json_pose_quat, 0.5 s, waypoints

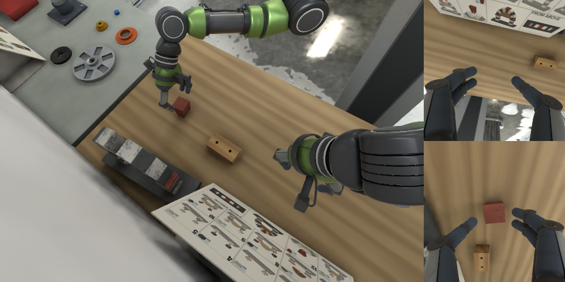R 512 -468 88, 0 0 -100, -98 -19 0, 60, tips 0 -39 146, 12 38 146, -12 38 146. L 530 -32 231, -12 -1 -99, 20 -98 -1, 60, tips 0 39 145, 12 -38 146, -12 -38 147. Base. Camera 722 -28 739, -23 -36 -91, -66 74 -13
{"right": {"position": [0.512, -0.468, 0.088], "rotation": [0.001, 0.773, -0.635, 0.001], "gripper": 0.060, "thumb": [0.000, -0.039, 0.146], "index": [0.012, 0.038, 0.146], "middle": [-0.012, 0.038, 0.146]}, "left": {"position": [0.530, -0.032, 0.231], "rotation": [0.001, -0.993, -0.099, 0.058], "gripper": 0.060, "thumb": [0.000, 0.039, 0.145], "index": [0.012, -0.038, 0.146], "middle": [-0.012, -0.038, 0.147]}, "base": [0.000, 0.000, 0.000]}

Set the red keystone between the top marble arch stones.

{"right": {"position": [0.512, -0.468, 0.045], "gripper": 0.035, "thumb": [0.000, -0.027, 0.146], "index": [0.012, 0.026, 0.147], "middle": [-0.012, 0.026, 0.147]}, "left": {"rotation": [0.001, -0.994, -0.095, 0.060]}}
